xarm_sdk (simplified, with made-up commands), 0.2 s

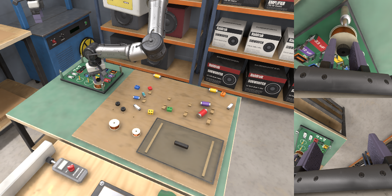R 420 -360 298, 0 1 -100, -57 -82 -1, 94. L 441 126 63, 0 0 -100, 88 -48 0, 29. Base. Camera 1029 918 744, -60 -46 -66, -60 80 0
right.set_servo_cartesian([419.7, -360.2, 297.6, -179.7, 0.2, -34.4])
right.set_gripper_position(850)
left.set_servo_cartesian([441.0, 125.7, 62.7, -179.9, 0.1, 61.6])
left.set_gripper_position(265)
base.move(0.0, 0.0, 0.0)

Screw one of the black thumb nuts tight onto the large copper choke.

right.set_servo_cartesian([419.6, -360.2, 297.4, -179.7, 0.2, -34.4])
left.set_servo_cartesian([441.2, 125.6, 62.8, -179.9, 0.1, 80.1])
left.set_gripper_position(2)
base.move(0.0, -0.2, 0.0)
